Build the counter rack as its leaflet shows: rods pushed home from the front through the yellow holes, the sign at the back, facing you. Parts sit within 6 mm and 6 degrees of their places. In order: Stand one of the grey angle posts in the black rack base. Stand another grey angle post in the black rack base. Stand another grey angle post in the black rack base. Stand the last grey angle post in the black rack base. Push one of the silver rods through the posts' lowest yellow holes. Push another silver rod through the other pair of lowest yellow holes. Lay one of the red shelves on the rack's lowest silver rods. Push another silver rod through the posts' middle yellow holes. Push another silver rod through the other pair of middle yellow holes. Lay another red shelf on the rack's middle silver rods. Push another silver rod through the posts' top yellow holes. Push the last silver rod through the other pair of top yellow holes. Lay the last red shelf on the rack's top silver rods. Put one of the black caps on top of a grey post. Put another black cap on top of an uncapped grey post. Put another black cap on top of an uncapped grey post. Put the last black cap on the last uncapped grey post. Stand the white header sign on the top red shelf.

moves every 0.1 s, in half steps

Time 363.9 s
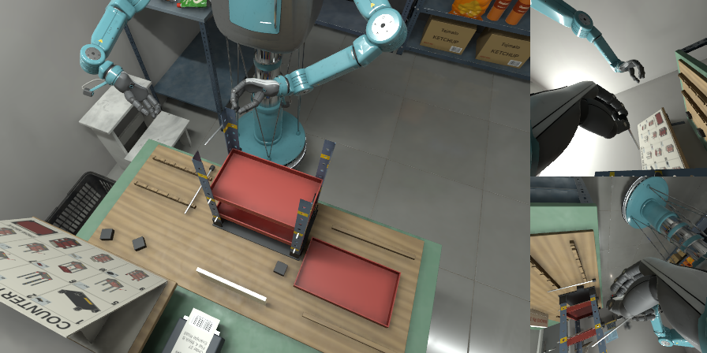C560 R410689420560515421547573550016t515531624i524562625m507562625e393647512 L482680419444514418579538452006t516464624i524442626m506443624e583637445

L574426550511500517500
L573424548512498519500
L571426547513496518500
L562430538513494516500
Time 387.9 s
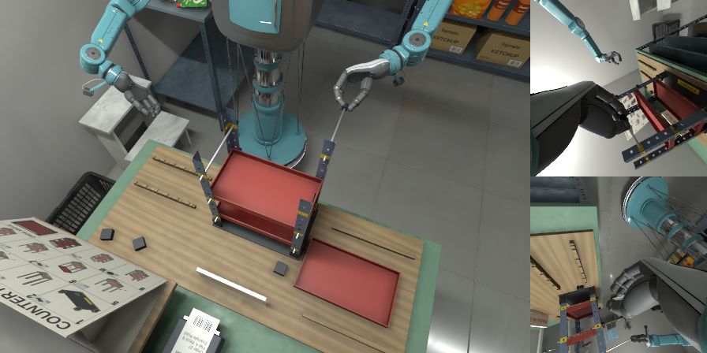C560 R410689420560515421547573550016t515531624i524562625m507562625e393647512 L553655394460534415591502458007t516464624i524442626m506444625e625614483

L477498449
L471500434
L468500427
L466498423
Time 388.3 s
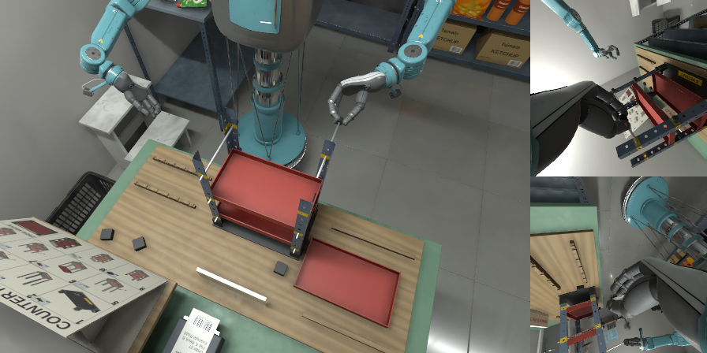C560 R410689420560515421547573550016t515531624i524562625m507562625e393647512 L548655381460535415591502458007t516464624i524442626m506444625e619620472

L465498426
L468498431e453512443
L473500442e456510453
L481498458e468504467
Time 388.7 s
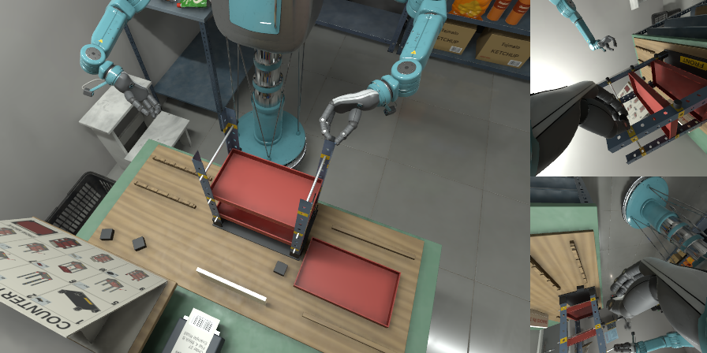C560 R410689420560515421547573550016t515531624i524562625m507562625e393647512 L541654366460534415591502458007t516464624i524442626m506444625e609624460

L490502476e479504481
L496498488
hold
hold
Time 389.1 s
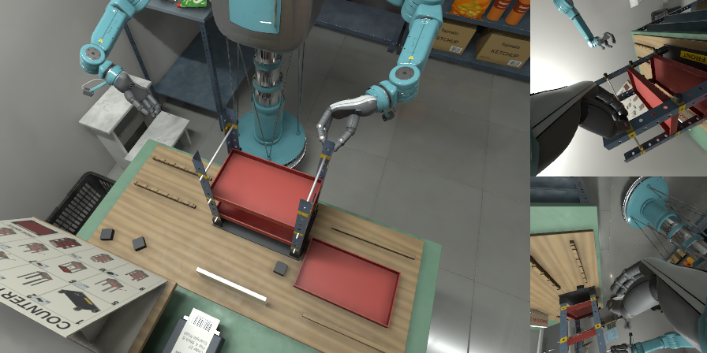C560 R410689420560515421547573550016t515531624i524562625m507562625e393647512 L540655363460534415591502458007t516464624i524442626m506444625e606624457

hold
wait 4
L500500500502498499500
L499500498
L498498496
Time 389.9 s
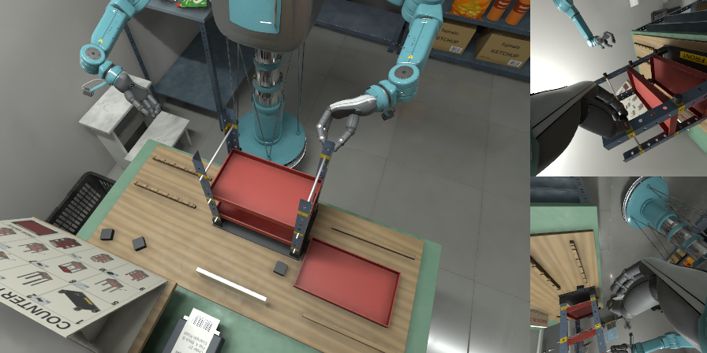C560 R410689420560515421547573550016t515531624i524562625m507562625e393647512 L540655363461535415591502459007t516464624i524442626m506444625e606624457

L497498495
L496500491
L495500489
L495500489
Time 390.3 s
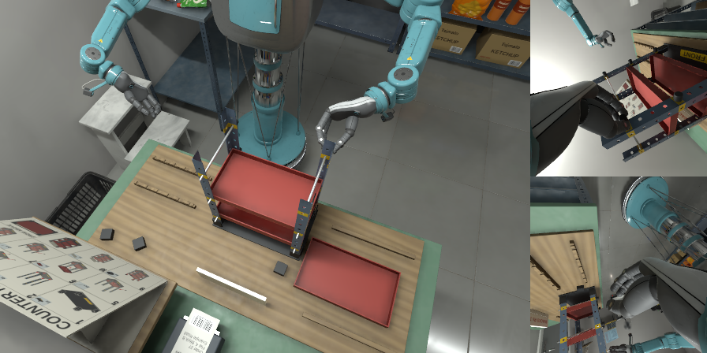C560 R410689420560515421547573550016t515531624i524562625m507562625e393647512 L539655361461535415591502459007t516464624i524442626m506444625e605624456

L496500491493500504500
L496502493486498507500
L499504494482498509500
L498504492479498508500
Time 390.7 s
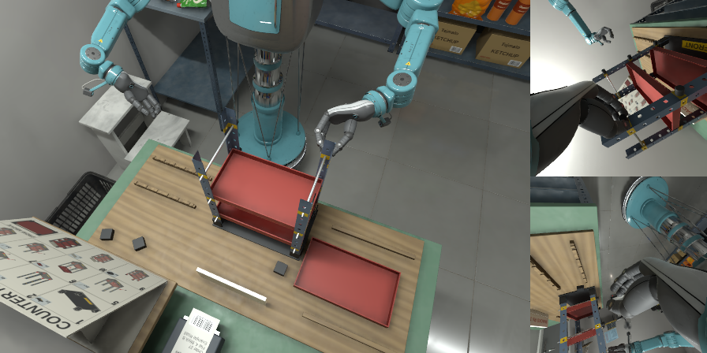C560 R410689420560515421547573550016t515531624i524562625m507562625e393647512 L538655359460527412591502459007t516464624i524442626m506444625e604627456

L496504493479498508500
L496504493482498509500
L498502496487498506500
hold
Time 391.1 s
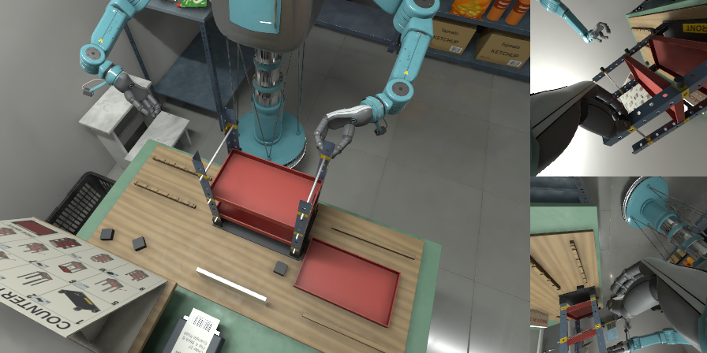C560 R410689420560515421547573550016t515531624i524562625m507562625e393647512 L538655358461514409592502460006t516464624i524442626m506444625e603632456

L500500500
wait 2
Lt502486495i498509497m500505497
Lt501495499i499503499m500502499
Lt500501500i500499500m500499500
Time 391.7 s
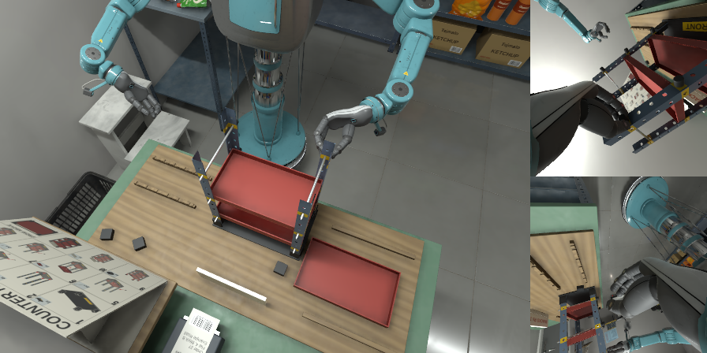C560 R410689420560515421547573550016t515531624i524562625m507562625e393647512 L538655358461513409592502461008t517465624i524441626m506443625e603632456

Lt500501500i500499500m500499500
Lt500502500i500499500m500498500
Lt500502500i500498500m500497500
Lt500505499i500494499m500494500
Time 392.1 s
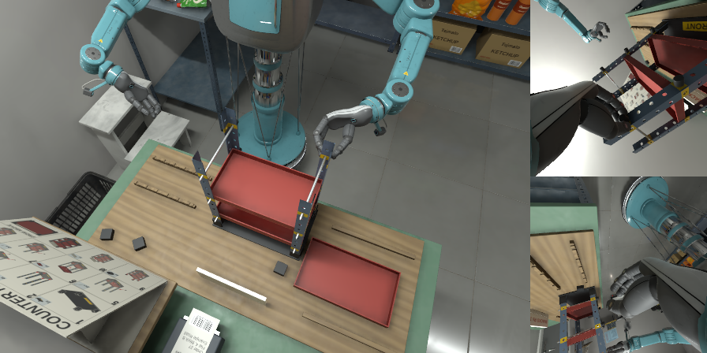C560 R410689420560515421547573550016t515531624i524562625m507562625e393647512 L538655358461513409592502461013t516467625i525439626m506441625e603632456

Lt499508499i499491499m500488500
Lt499507500i499493500m500488501
Lm500490500
Lm500499500
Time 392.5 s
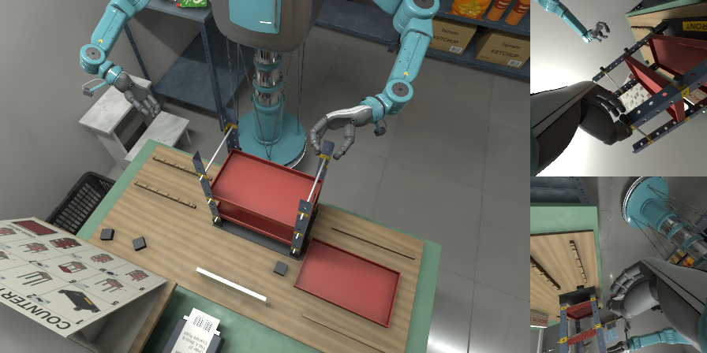C560 R410689420560515421547573550016t515531624i524562625m507562625e393647512 L538655358461513409592502461030t515475624i524431626m506428625e603632456

Li500501500m500502500
Lm500503500
Lm500502500
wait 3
L504500507
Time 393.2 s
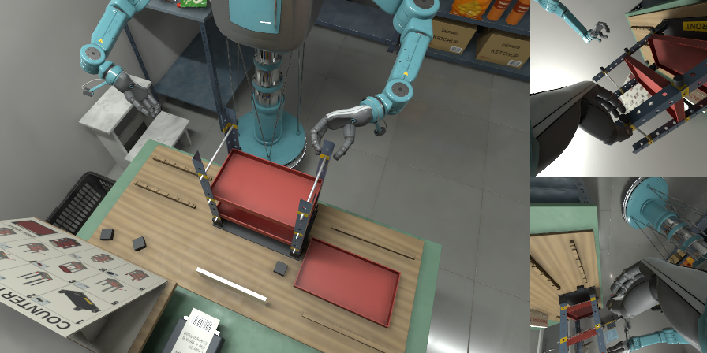C560 R410689420560515421547573550016t515531624i524562625m507562625e393647512 L538655358461513409592502461029t515475624i524432626m506432625e603632456

L506498517500502500500
L514498533
L520498548502500499500
L529498566503500496500
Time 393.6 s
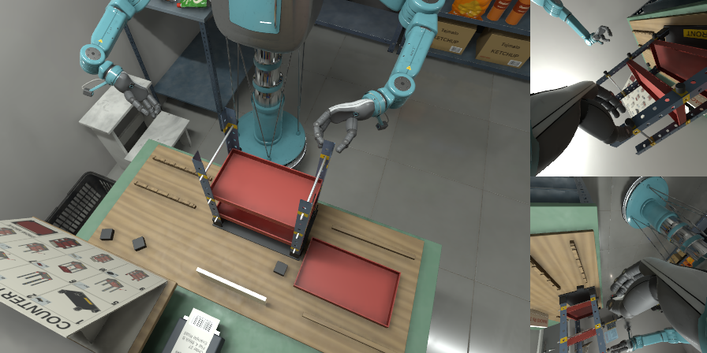C560 R410689420560515421547573550016t515531624i524562625m507562625e393647512 L540655364460514409592502460029t515475624i524432626m506432625e609630461

L532500582506500495500
L530506590512498492500
L523512591515498490500
L515514580515498490500
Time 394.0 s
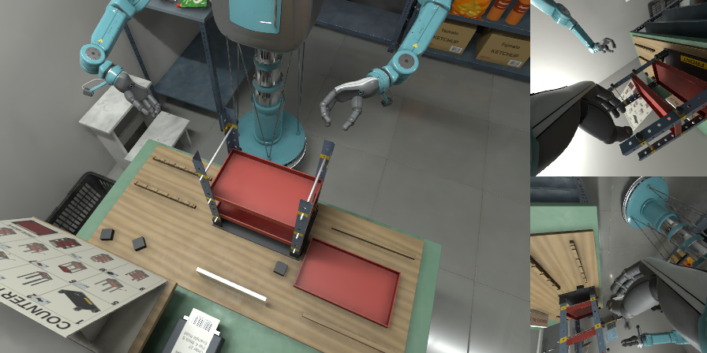C560 R410689420560515421547573550016t515531624i524562625m507562625e393647512 L546656383463522410592499462029t515475624i524432626m506432625e620620474

L510514564513498491500
L506510544510498493500
L505506527506500495500
L502504513
